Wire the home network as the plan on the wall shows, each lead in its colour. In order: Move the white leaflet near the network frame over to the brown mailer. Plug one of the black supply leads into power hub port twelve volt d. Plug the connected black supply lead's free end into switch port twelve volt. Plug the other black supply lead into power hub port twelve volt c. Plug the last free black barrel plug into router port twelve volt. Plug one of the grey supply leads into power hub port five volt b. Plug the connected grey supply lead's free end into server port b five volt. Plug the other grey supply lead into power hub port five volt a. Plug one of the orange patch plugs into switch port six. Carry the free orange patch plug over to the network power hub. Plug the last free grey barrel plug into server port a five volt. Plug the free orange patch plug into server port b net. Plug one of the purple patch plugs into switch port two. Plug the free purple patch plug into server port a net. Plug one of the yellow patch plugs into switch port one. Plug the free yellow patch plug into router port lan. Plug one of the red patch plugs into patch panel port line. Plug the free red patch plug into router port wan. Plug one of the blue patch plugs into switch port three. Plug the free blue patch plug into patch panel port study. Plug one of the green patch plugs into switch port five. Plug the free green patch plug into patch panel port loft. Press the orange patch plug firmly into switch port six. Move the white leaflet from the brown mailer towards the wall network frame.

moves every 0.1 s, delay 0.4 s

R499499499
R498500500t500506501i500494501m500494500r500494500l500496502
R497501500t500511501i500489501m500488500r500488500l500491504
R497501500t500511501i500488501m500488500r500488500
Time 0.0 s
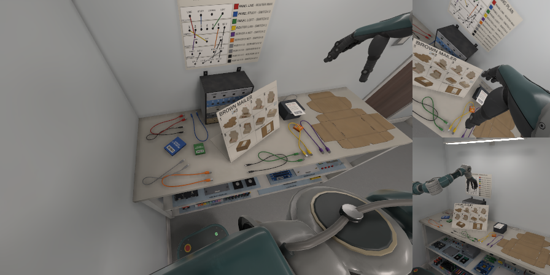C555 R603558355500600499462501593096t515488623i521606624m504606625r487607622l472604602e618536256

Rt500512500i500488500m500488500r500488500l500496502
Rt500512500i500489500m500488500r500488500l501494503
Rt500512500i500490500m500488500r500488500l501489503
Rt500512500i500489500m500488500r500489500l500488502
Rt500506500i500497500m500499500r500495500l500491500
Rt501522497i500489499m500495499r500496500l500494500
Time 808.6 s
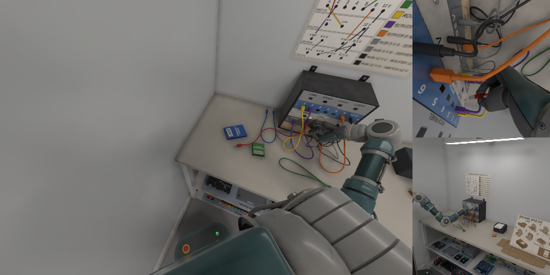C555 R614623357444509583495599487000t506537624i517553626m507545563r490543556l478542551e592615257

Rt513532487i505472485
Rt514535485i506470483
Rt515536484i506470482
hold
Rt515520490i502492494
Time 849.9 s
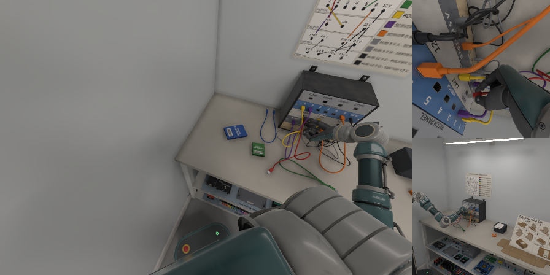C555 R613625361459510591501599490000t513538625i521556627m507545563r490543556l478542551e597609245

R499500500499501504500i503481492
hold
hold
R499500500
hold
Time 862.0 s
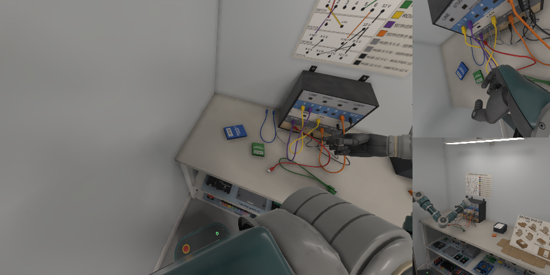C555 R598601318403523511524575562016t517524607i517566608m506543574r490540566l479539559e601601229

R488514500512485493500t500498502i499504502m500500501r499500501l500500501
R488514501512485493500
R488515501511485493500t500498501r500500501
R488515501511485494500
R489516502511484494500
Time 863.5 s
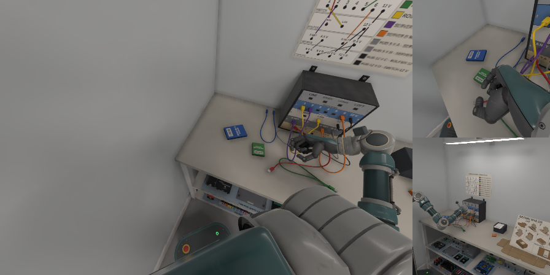C555 R583626318429563468474519595010t517529606i518565608m507543574r490540566l479539560e595610237

R493512502510486494500
R493515501509488495500
R494521500506492497500
R496527500
R498526500
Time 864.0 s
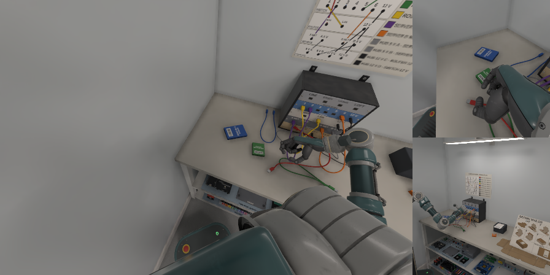C555 R580634319447577465449505586010t517529606i518565608m507543574r490540566l479539560e595612241

R498521500
R499512499
hold
hold
hold
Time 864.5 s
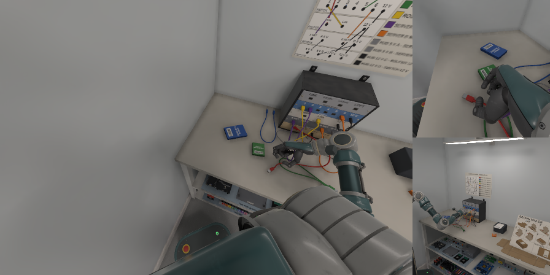C555 R578645320454582465440500580010t517529606i518565608m507543574r490540566l479539560e593614242

R495504496499503501500t500498500i500502500
R490509492499505502500
R486513489498507503500
R486513488498507503500
R490513491499505502500
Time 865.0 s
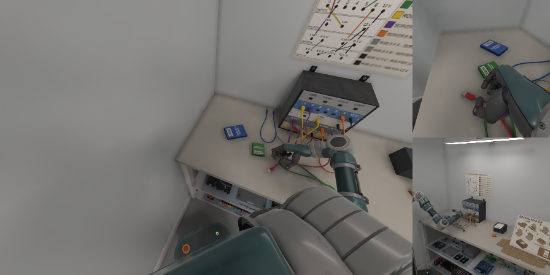C555 R578649320454582466440500580010t517529606i518565608m507543574r490540566l479539560e592614242

R495511496
R498509499
R499508500
R498508499
R498508499499500500500
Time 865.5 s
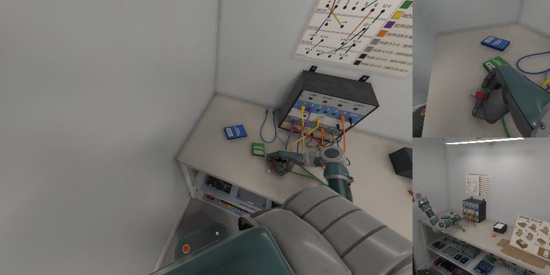C555 R572655316448579469448500586013t517527606i517567608m507543574r490540566l479539560e586618235

hold
hold
hold
hold
R499505499l499500502
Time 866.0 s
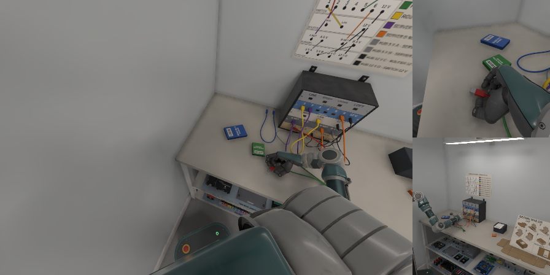C555 R573657316449581470448499586013t517527606i517567608m507543574r490540566l479539558e586619235

R499504499t500503500i500497500
R498503499t500505500i500495500l500500501
Ri500495500
Rt500503500i501495500
Ri501495500
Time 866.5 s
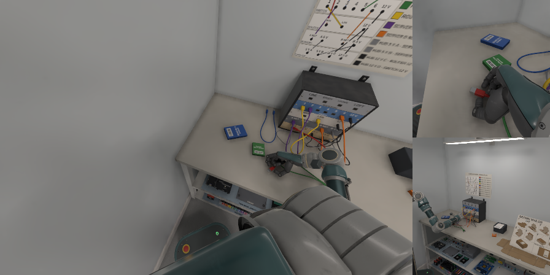C555 R573657316449581471448499586013t517527606i517566608m507543574r490540566l479539559e586619235

Rt500502500i501495500
Rt500499499i500499499
Rt501507496i501492496m500500499r500501499l499500500
Rt502514493i503486492m500500497r500500497l500500498
Rt502519490i503483489l500500498
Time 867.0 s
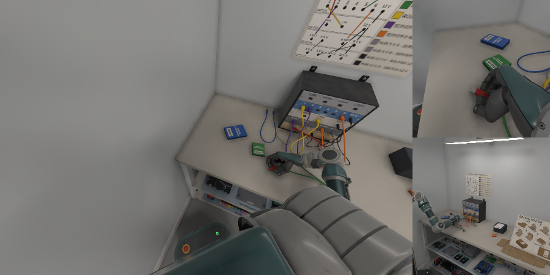C555 R573657316449581470448499586004t517532607i519559608m507543574r490540566l480539558e586619235

R499503498i504483489m500500497r500500497l500500498
R499498497t502519489i504483489m500500497r500500497l500500498
R499492497m500500497l500500498
R499486499i504482489m500500497r500500497l500500498
R499483501t502516491i503485491m500500497l500501498
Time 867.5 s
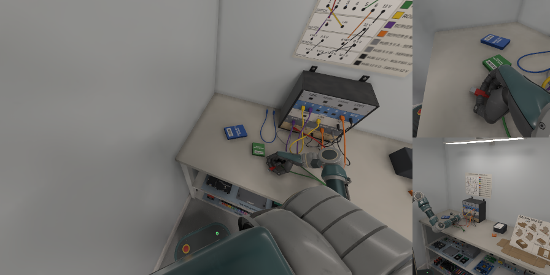C555 R573657316449580470448499586003t518533607i519557608m507543571r491540563l480539556e586619235

R499485501t501511494i502490494m500500497r499500497l500501498
R499488501t501510495i502491495m500500497r499501497l500501498
hold
Rm500501498r500501499l500501499
hold
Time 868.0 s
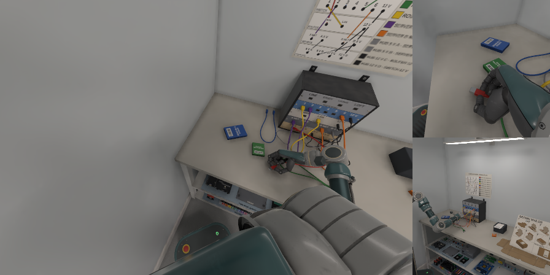C555 R572652316448579469448500586002t518533607i519557608m507544566r491540559l479540553e587618234

Rm500501499r500502499
hold
hold
hold
hold
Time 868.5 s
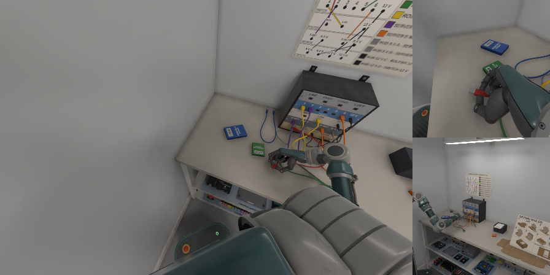C555 R572650316448579469448500586003t518533607i520557608m507544563r490541557l478542551e587617234

R499496500
R498482505501502502500
R497466510501504505500
R497455514501504506500
R497452514502504506500
R497451515502504506500
R496452515502504506500
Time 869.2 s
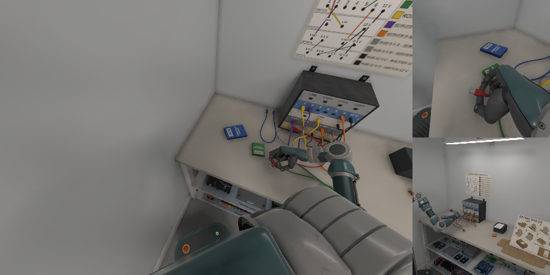C555 R572645317446578470450498587003t518533607i520557608m507545563r490542556l478542551e588617235

R496452515502504506500
R497452514503504506500
R498451514503504506500
R499452513504505506500
R500451513504505506500
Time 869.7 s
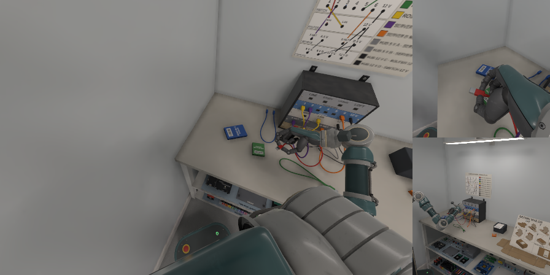C555 R570621325436573477457491590003t518533607i520557608m507545563r490542556l478542551e591615241

R502451513503504505500
R503451514498503500500
R504451515492503494500
R504450514488502491500
R505450514487502491500
